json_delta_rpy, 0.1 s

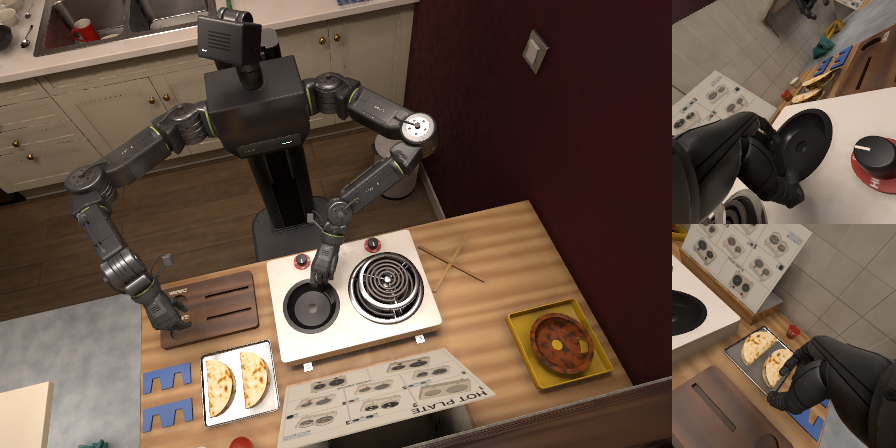R 601 -287 1062, -12 19 -97, 98 20 -9, 14, tips 13 21 104, 13 58 105, 5 37 63, -8 34 56, -18 33 50. L 547 54 967, 22 -14 -97, -80 54 -26, 23, tips 14 -14 90, 14 -62 92, 6 -36 62, -8 -33 54, -18 -32 50. Base. Camera 999 54 2030, -50 7 -87, 24 97 -6

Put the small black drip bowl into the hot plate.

{"right": {"grip": 0.16}, "left": {"position": {"x": 0.0, "y": -0.1, "z": 3.0}, "grip": 0.24, "thumb": {"thumb_x": -1.0, "thumb_y": 0.2, "thumb_z": 0.0}}}
